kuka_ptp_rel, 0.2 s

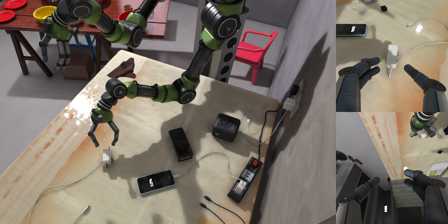R joints -34 67 77 -46 -108 -102, 716 106 1187, 48 25 -84, -48 87 -2, 52, tips 0 -35 145, 12 34 146, -12 34 147. L joints -7 15 105 -23 -67 147, 654 285 856, 26 66 -71, 93 -37 0, 52, tips 0 35 145, 12 -34 147, -12 -33 147. Torso joints 488. Base. Camera 693 884 1752, -31 -54 -78, -87 49 1

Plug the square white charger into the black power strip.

R: GRIP(51.8)
L: PTP_REL {A1 1.94, A2 -0.35, A3 -2.20, A4 1.44, A5 3.06, A6 -0.96}
L: GRIP(52.0)
